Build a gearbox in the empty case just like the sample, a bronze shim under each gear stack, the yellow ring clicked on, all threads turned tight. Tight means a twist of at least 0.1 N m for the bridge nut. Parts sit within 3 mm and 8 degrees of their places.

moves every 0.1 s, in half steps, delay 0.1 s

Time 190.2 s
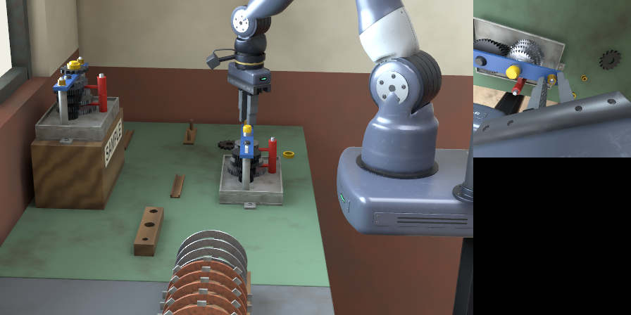C522 R507641661500600500440500580021e552517630

R502500501500394500500
R502500501501394498500
R500500500501400498500
R500500500500438500500
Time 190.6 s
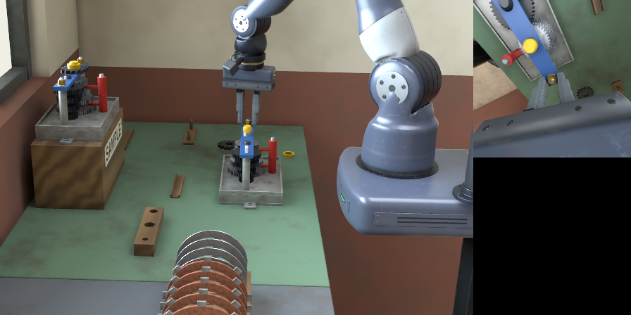C522 R507641661500600500401500512021e552517630

R501498498500478500500
hold
R500500500500500500486
R502500501
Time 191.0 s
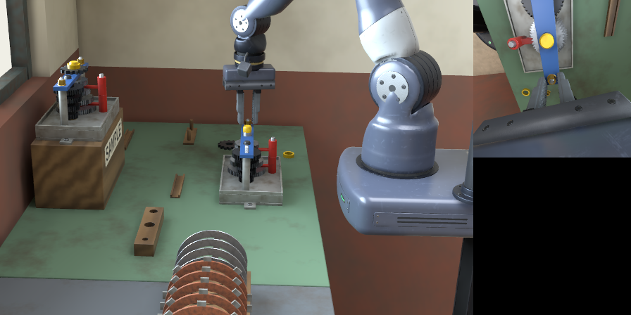C522 R507641661500600500401500484021e552517630

hold
hold
hold
hold
R500500500500546500500
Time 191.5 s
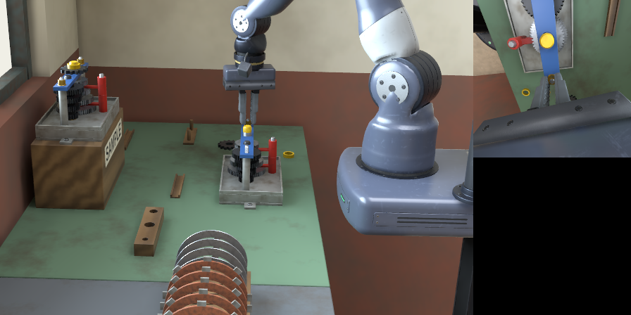C522 R507641661500600500401500484012e552517630

R500500500500590500500
R500500500499606502500
R500500500499604502500
R500500500499606502500
